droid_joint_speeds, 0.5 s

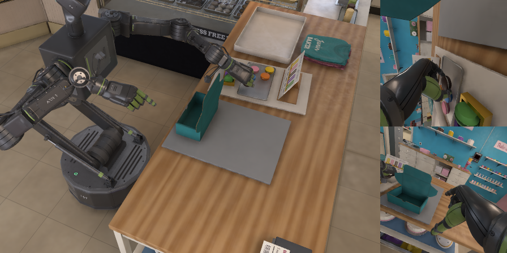R joints 130 78 -94 131 81 -63 64, 426 -226 229, 33 34 -88, 94 0 35, 72, tips 15 -12 123, 15 106 124, 6 43 74, -10 40 66, -21 39 60. L joints 81 28 -73 71 32 -72 9, 702 241 46, 25 60 -76, -93 37 -2, 24, tips 15 -19 124, 15 -73 125, 6 -43 69, -10 -41 61, -22 -40 55. Torso joints 239. Base. Camera 923 -988 1114, -25 62 -75, 92 38 1

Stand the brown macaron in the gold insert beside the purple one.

[0.00, 0.00, 0.00, 0.00, 0.00, 0.00, 0.00, 0.26, 0.000, 0.000, 0.000, 0.000, 0.000, 0.000, 0.000, 0.000, 0.000, 0.000, 0.000, 0.000, 0.000, 0.000, 0.000, -0.01, 0.26, 0.43, 0.09, 0.56, -0.07, 0.26, 0.91, 0.000, 0.000, 0.000, 0.000, 0.000, 0.000, 0.000, 0.000, 0.000, 0.000, 0.000, 0.000, 0.000, 0.000, 0.000, 0.000, 0.000, 0.000, 0.000]
